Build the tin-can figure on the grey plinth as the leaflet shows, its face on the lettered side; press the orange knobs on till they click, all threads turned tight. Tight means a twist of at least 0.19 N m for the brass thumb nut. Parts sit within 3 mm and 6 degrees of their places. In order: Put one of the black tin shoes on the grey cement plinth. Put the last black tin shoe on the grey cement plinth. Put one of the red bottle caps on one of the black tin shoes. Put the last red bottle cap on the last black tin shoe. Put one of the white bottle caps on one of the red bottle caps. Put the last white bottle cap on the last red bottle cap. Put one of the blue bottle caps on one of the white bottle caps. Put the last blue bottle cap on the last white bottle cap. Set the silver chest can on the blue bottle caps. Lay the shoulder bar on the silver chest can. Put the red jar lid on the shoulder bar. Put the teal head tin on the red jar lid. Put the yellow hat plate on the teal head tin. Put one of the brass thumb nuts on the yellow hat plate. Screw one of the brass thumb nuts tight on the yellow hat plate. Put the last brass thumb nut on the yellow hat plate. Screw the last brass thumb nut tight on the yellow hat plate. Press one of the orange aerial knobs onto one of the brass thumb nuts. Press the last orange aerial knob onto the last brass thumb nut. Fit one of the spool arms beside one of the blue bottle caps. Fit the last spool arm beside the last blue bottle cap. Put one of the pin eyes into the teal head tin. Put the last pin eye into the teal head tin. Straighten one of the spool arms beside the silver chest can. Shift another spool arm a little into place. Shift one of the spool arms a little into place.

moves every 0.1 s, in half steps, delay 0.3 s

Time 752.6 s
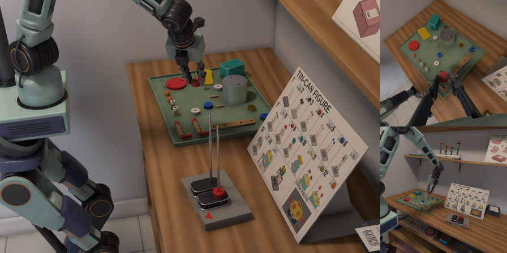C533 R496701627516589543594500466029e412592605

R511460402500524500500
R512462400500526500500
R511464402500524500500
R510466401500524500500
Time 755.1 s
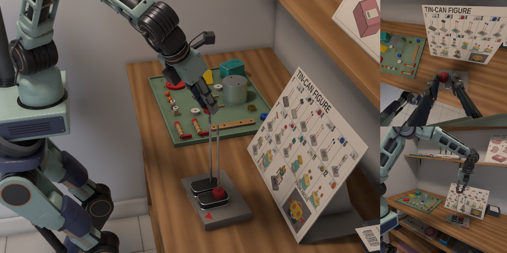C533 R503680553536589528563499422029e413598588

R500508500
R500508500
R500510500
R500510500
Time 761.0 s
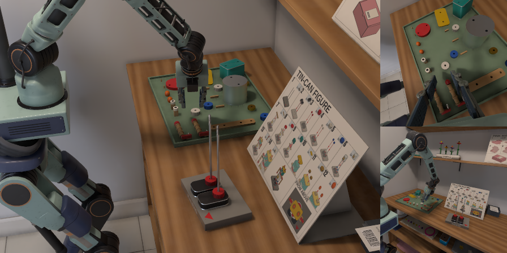C533 R494733648498589545600500505044e437607601

hold
hold
hold
R500512500
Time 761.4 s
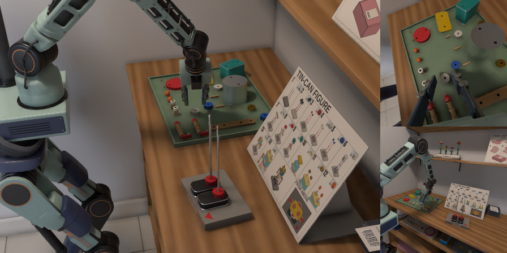C533 R495737658497589545600500507044e441610606

R500526500500498500500
R500536500
R499536498
R499526498
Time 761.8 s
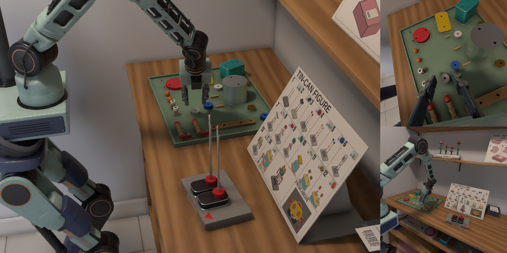C533 R495737658498589545600499506044e442610605

R500518500
hold
hold
R499500498500500500460
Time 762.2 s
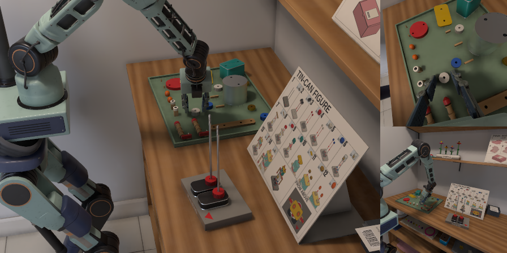C533 R495744657497589545600500507044e446615604

R499500498500500500460
R500500500500500500460
R501500502500500500463
hold
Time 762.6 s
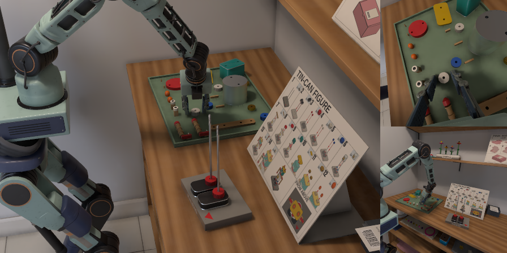C533 R495745657497589545600499507044e446615604

hold
hold
hold
R499480498
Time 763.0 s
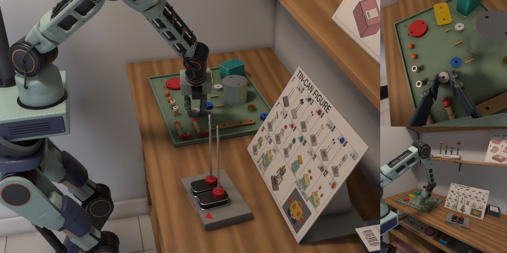C533 R495745657497589545600499507029e446615604

R500458496
R503432483500504500500
R502416470500510500500
R504408451500518500500
R506410436500524500500
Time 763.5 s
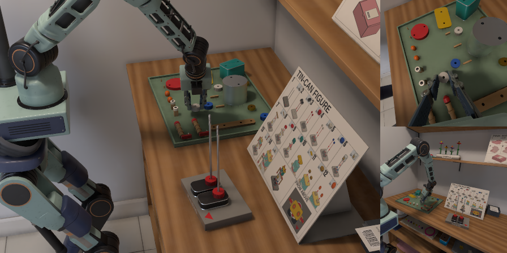C533 R495739657498589545600499507029e444613604

R508420428501528502500
R511424420501532502500
R511430416501532502500
R511432411501534502500
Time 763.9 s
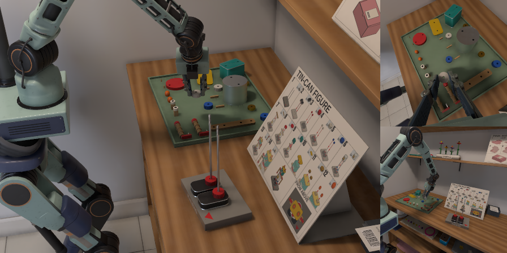C533 R496720645505589545600498492029e430601604

R511436411501534502500
R512438409500532500500
R512442409500532500500
R511446407498534501500
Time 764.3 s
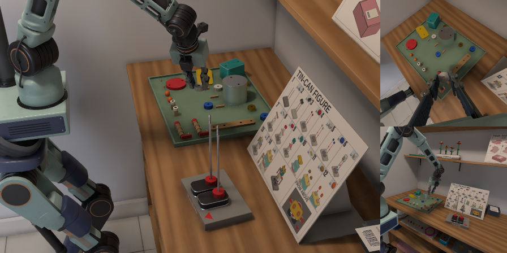C533 R498706629514589543595499470029e417594604

R512446404498534501500
R511448402500532500500
R511452402500532500500
R512454400500534500500
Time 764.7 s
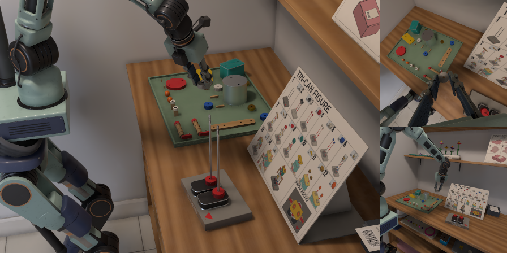C533 R500693609525589538585499447029e409591604

R512456400500534500500
R514458394500534500500
R513464393500534500500
R512468395500534500500
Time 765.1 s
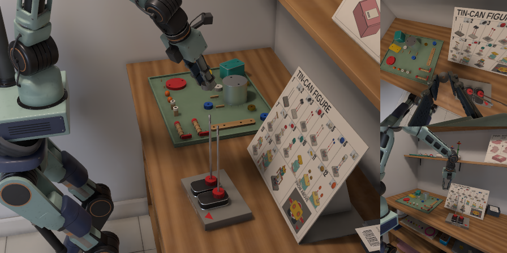C533 R503681585534589530567500426029e406590603

R512474395499532498500
R514484394497528499500
R511502398498522501500
R508520415500514500500
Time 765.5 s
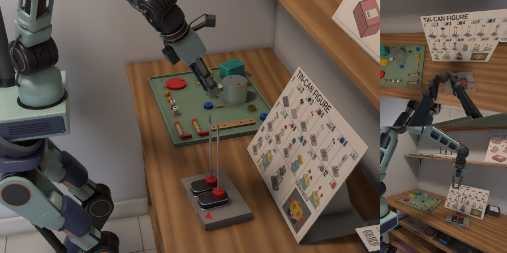C533 R505673562540589522546500411029e408592598

R506532445499508498500
R503532474
R502520495497502499500
hold
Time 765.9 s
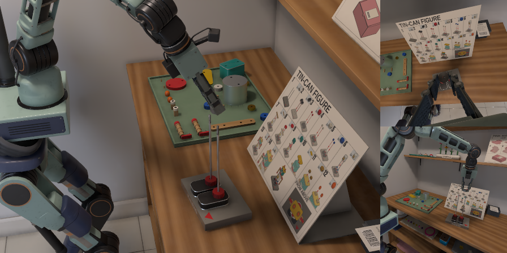C533 R507674542543589516533501406029e413597590

hold
hold
hold
R500504500
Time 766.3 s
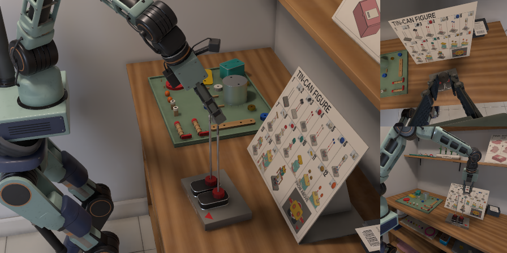C533 R508678541543589514532499405029e414598588

R500508500
R500510500501500497500
R498508501
R497508499
R500508500
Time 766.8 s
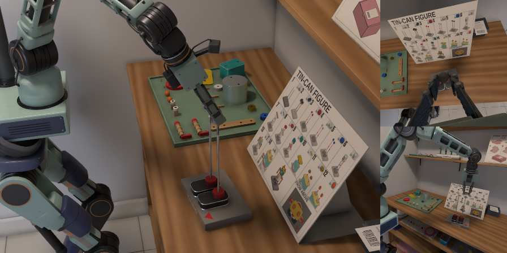C533 R508679541543589514532499405029e414598588

R500510500
R500510500
R500510500
R500508500
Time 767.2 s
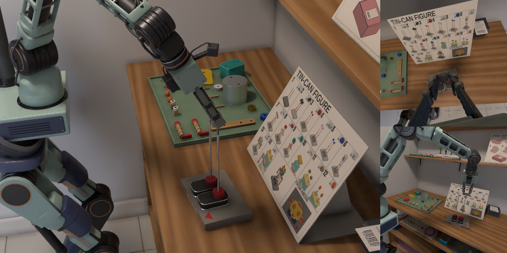C533 R508681541544588514532499405029e414598588

R500508500
R500508500
hold
hold
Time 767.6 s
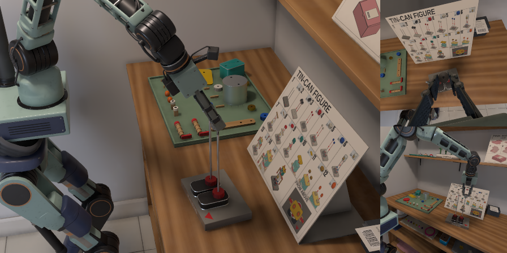C533 R508683541544588515532499405029e414598587

R500500500
hold
R500502500
R500514500
R500532500
R500554500
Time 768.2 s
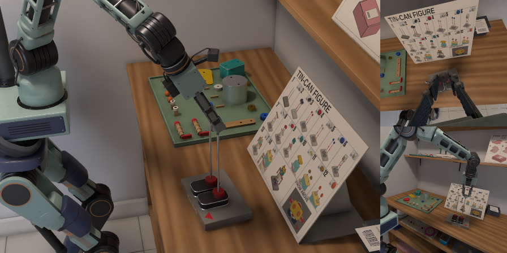C533 R508684541544588514532499405029e414599587

R500570500
R500578500
R500582500
R500580500
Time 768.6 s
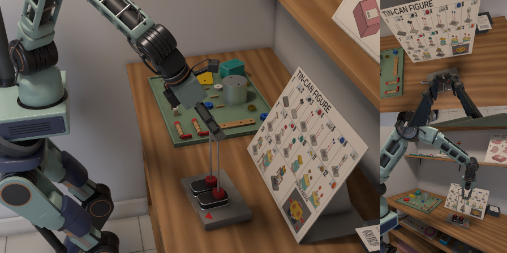C533 R508692541544588514532499405029e415600586

R498580501
R500580500
R500582500
R500572500
